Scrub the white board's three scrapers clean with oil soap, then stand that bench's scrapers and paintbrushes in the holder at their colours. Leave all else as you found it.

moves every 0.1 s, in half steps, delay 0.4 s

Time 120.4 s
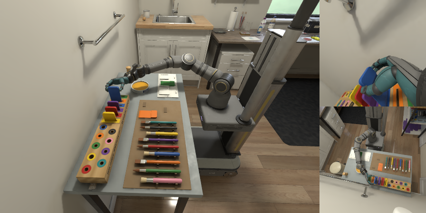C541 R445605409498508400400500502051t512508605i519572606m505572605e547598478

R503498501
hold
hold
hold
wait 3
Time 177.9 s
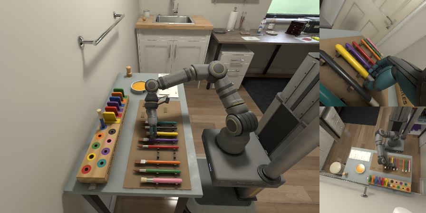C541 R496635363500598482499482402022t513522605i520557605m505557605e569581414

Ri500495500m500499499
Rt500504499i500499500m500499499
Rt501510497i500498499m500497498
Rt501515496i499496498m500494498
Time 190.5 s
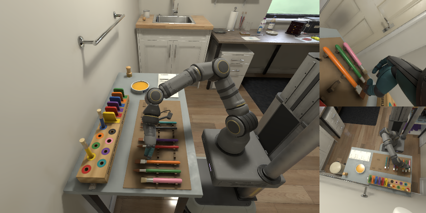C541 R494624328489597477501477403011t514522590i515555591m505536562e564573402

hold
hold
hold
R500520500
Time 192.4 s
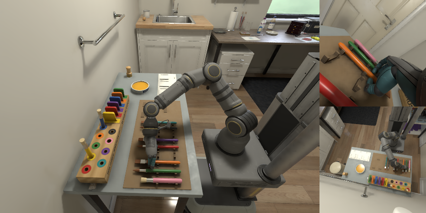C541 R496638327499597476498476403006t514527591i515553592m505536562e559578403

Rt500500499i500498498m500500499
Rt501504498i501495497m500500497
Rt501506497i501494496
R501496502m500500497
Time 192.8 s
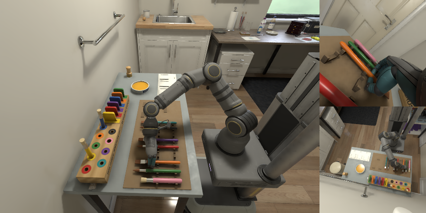C541 R496638327499597476498476403003t514527591i515549593m505536562e559578403

R499482503t501506498i501493497m500500497
R498464504
R495448503500502504500m500500497
R492442505502502511500
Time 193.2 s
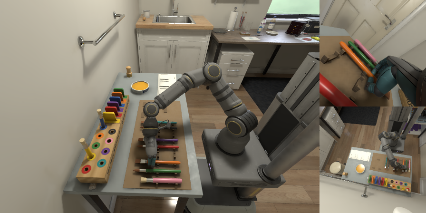C541 R496638327499597476498476403002t515528590i516548591m505536560e559578403

R487436509505504523500m500500498
R482432512507506533500m500500498
R475432514507508541500
R470436517508508542500
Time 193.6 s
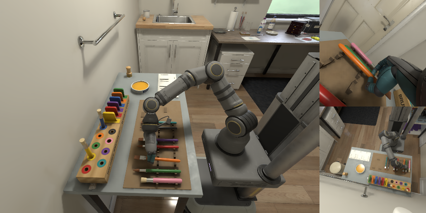C541 R496630328496597477498477403002t515528590i515547591m505537556e561575402

R463440520509508544500m500501499
R458444523509510544500
R453448526509510544500
R451452527509508544500
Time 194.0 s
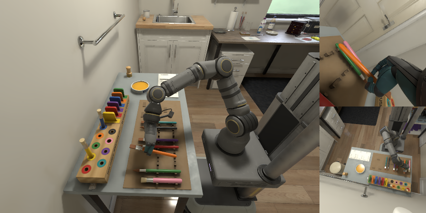C541 R491619330476595481499480402002t515528590i515547591m505537554e568570401

R448458527509508544500
R445462529509508544500
R442466528509510544500
R439470530508510545500
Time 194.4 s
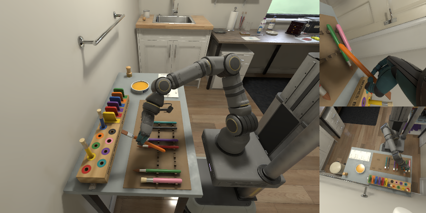C541 R481607335446584490498487401002t515528590i515547591m505538553e575566400

R438474529508510545500
R436476530509508544500
R436478530509508544500
R433482529509510544500
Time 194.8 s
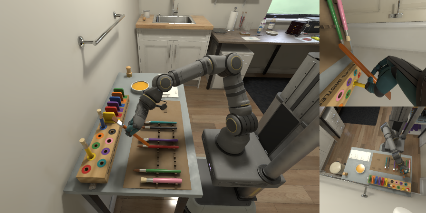C541 R470600341424565498495492400002t515528590i515547591m505538553e575566401

R432484527509510544500
R431488526509510544500
R429490527508508542500
R430494524508508542500
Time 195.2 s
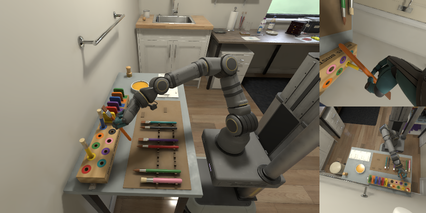C541 R457595346409542506491496400002t515528590i515547591m505538553e571570403

R434498519507508533500
R444502513504506524500
R464512507503502512500
R486522504
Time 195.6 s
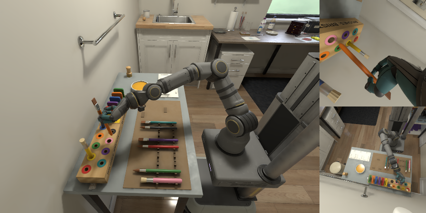C541 R445593351402518512487498401002t515528590i515547591m505538553e565575405

R498522501501500502500
R500520500
hold
hold
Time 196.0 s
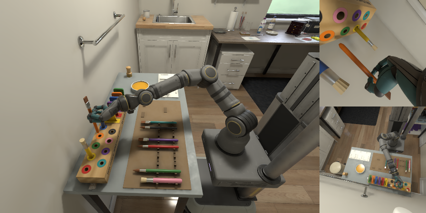C541 R436594353401504515485499401002t515528590i515547591m505538553e557583406

R501500502
hold
hold
R500504500504500500500
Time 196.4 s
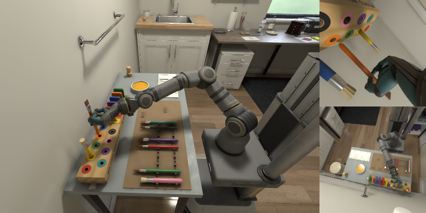C541 R436597353401503515485499401002t515528590i515547591m505538553e556585407

R500510500509500499500
R500512500
R501512502
R500514500502500499500
R500518500
R500514500
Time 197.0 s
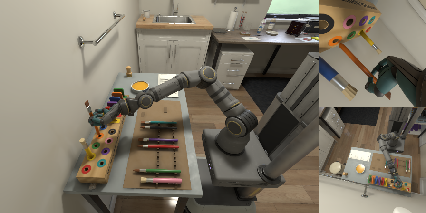C541 R436598353401503516485503401002t515528590i515547591m505538553e556585407

hold
hold
Rt499506497m500500499
hold
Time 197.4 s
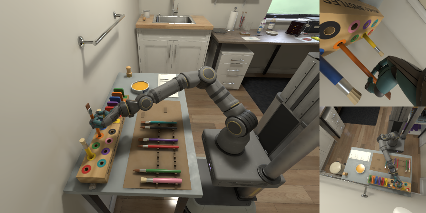C541 R436601353401503515485504401002t515528590i515547591m505538553e555585407

R500502500
R500516500
R500534500
R498546501e490532514
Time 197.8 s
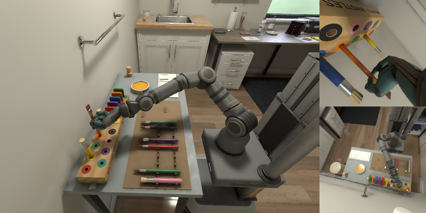C541 R436601353401503516485504401002t514528590i515547591m505538553e555586407

R500546500e490532514
R500532500
hold
hold
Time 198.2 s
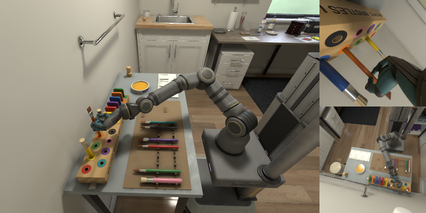C541 R436607353401503516485504401002t514528590i515547591m505537552e554588408

R500500500
hold
Rt500504498i501495497
Rt500501499i500498499
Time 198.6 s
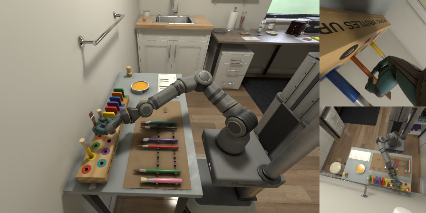C541 R436611353401503516485504401002t514528590i515547591m505537552e553591409

R503498501t500499500i500501500
R509498499t500499500
R517496496499500498500t500498500i500502500
R529494493498500497500t500497500i500503500
R540492488497498492500t500497500i499506500m500499504
R550492482495496482500m500498506
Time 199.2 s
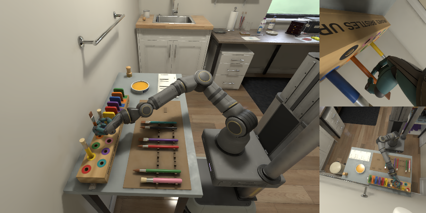C541 R437611353401503516485504401004t514527590i515548592m505537552e554591409

R555492478492492469500t500500501m500499507
R557494475489492462500m500500505
R556496473488490460500i500501500m500501504
R555498471488490460500
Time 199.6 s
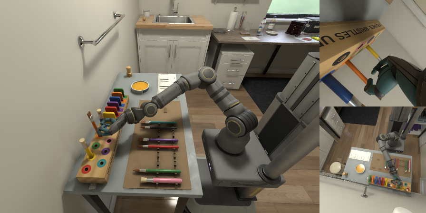C541 R443610351401509514486503401009t514524590i515553592m505536556e559584409

R554498472488490460500
R553500471488490460500m500500501
R551502472488490460500
R550504470488490460500
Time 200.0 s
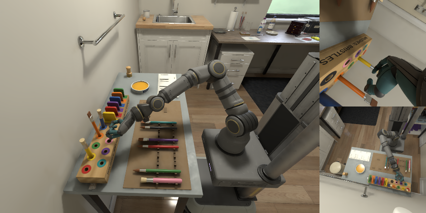C541 R454610346406534507492499400009t514524591i515555592m505536561e566576407

R549504468488490460500
R547506470488492460500
R547506470488492460500
R547508470488490460500
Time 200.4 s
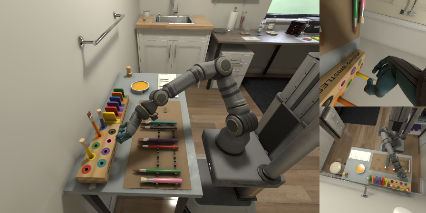C541 R465611340418557498497493400009t514524591i515555592m505536562e570571405

R547510470487490461500
R544514469487490461500
R546516468487490458500
R543518467487490458500
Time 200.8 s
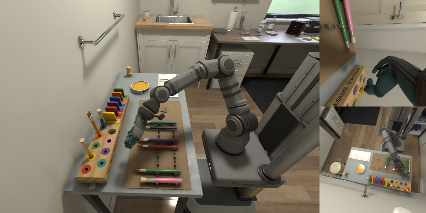C541 R474613334435575489500486401009t514524591i515555592m505536562e570570403

R543520467488490460500e480506491
R540524469488490460500
R540528469488490460500
R536532472488492460500
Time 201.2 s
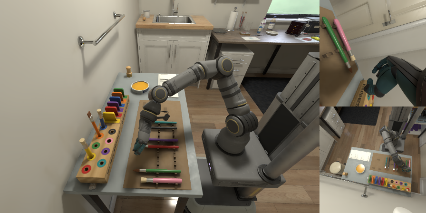C541 R484616327458588479501477403009t514524591i515555592m505536562e567571402

R531538475489492462500
R526542481490492470500
R516542487493494478500
R508528495
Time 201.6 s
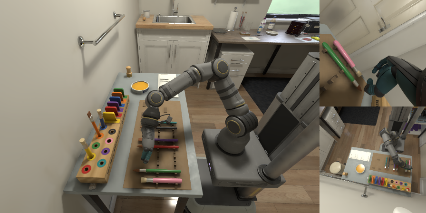C541 R491621322480594471500471404009t514524591i515555592m505536562e564572401

R503512498
hold
R500500500500500500500
hold
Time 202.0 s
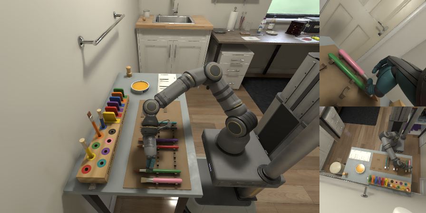C541 R496628318498594466499466406009t514524591i515555592m505536562e558577402

R500502500t501498500i500501500
R499520503
R499540503t500499500
R498548501
R500540500
R500524500
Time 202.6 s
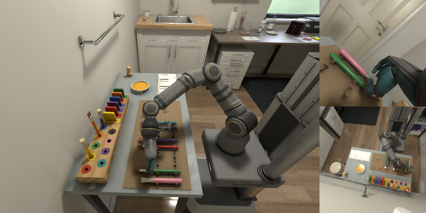C541 R496630318499594466498466406010t514523591i515556592m505536562e557578402

hold
hold
hold
Rt500503500i500497500
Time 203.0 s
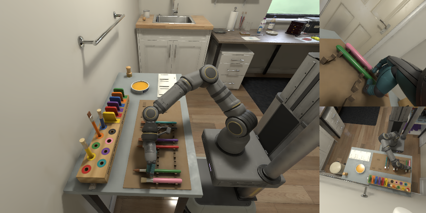C541 R496638318499594465498465406011t514523591i515556592m505536562e555582403

Rt500505500i500495500
hold
Ri500495500
Ri500495500
Rt500501500i500495500
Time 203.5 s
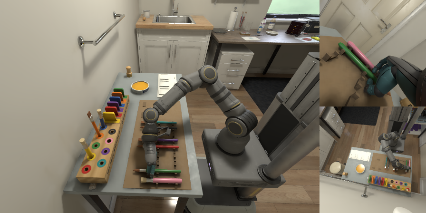C541 R496638318499594466498466406009t514524591i515555592m505536562e555582403

Rt500497499i500499499
Rt501501498i501497498m500500499
Rt501504497i501495497m500500497
Rt501506497i501494496
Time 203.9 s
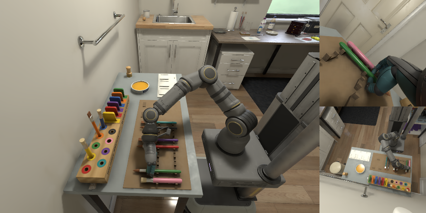C541 R496638318499594466498466406003t514527591i515549593m505536562e555582403

R500496500i501495497m500500497
R500482500t500506498i501493497m500500497
R498464501
R495450503500500504500m500500497
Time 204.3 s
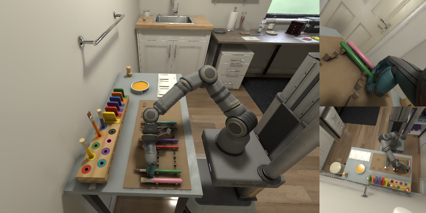C541 R496638318499594466498466406002t515528589i515548591m505536560e555582403

R492442505502502511500
R487436509505504523500
R482432509507506533500m500500498
R475432514507508541500
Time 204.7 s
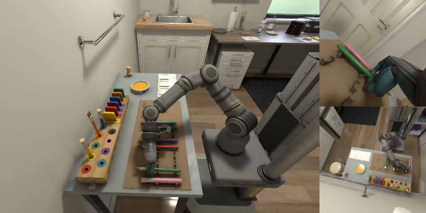C541 R496633318498594466499466406002t514528590i515547592m505536557e556579402

R469434515507508543500
R462440518508508545500m500501499
R458444520509508544500
R454450521509508544500
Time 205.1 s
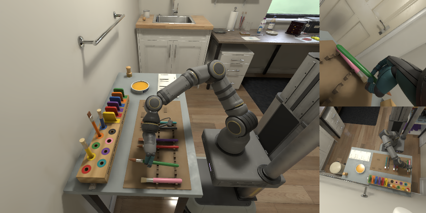C541 R492621320480593470501470405002t514528590i515547592m505537554e563573401

R450454523509508544500
R446458523508508545500
R444460524508508545500
R443464525507508543500
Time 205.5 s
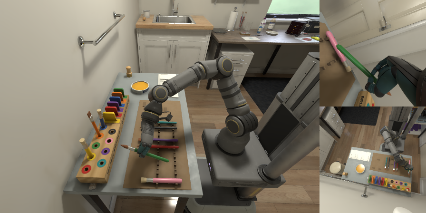C541 R485611323456586476504475403002t514528590i515547592m505537553e568570401

R439468528508508542500
R436474527508510542500
R435476525509510544500
R435478525508508545500
